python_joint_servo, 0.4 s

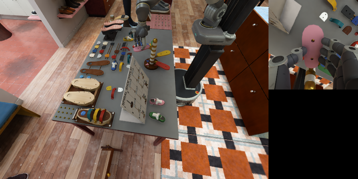R joints -26 38 -5 85 -15 67 66, 635 237 267, 0 0 -100, 44 -90 0, 35, tips 0 -29 176, 30 30 178, 0 29 178, -30 26 177. Torso joints 826. Base. Camera 616 1067 858, 6 -54 -84, -100 -8 -1
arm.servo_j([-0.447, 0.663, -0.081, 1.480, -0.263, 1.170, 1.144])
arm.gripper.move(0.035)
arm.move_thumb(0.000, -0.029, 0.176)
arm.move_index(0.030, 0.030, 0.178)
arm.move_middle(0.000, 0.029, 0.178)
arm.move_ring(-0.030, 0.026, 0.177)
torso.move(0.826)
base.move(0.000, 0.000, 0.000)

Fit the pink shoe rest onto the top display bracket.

arm.servo_j([-0.447, 0.665, -0.077, 1.476, -0.266, 1.175, 1.132])
arm.gripper.move(0.019)
arm.move_thumb(0.000, -0.013, 0.170)
arm.move_index(0.030, 0.020, 0.176)
arm.move_middle(0.000, 0.020, 0.176)
arm.move_ring(-0.030, 0.021, 0.176)
base.move(0.000, 0.000, 0.001)
